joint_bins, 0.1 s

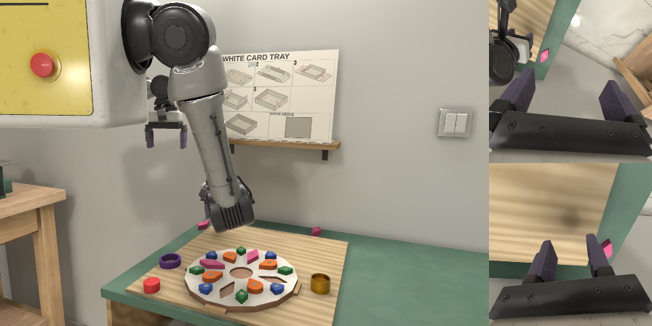R joints 14 12 -15 93 15 -104 18, 471 -228 932, -1 0 -100, 4 100 0, 44. L joints 73 7 -82 97 74 -98 88, 442 -76 1166, 0 0 -100, 0 100 0, 94. Torso joints 550. Base. Camera -552 -378 1290, 98 6 -18, 6 -100 1

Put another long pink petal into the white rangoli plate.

139 122 125 109 125 134 129 120 128 128 128 128 128 128 128 255 128 128 128 128
